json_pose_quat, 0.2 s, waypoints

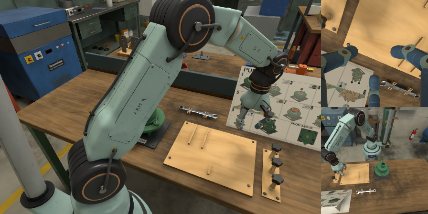R 421 -322 157, 0 1 -100, 3 100 1, 56, tips 0 -36 146, 31 18 146, -31 18 146. Base. Camera -199 -261 653, 71 35 -61, 43 -90 -2
{"arm": {"position": [0.421, -0.322, 0.157], "rotation": [0.001, -0.017, -1.000, -0.005], "gripper": 0.056, "thumb": [0.000, -0.036, 0.146], "index": [0.031, 0.018, 0.146], "middle": [-0.031, 0.018, 0.146]}, "base": [0.000, 0.000, 0.000]}

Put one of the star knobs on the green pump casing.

{"arm": {"position": [0.428, -0.384, 0.146], "rotation": [-0.001, 0.013, -1.000, -0.002]}}
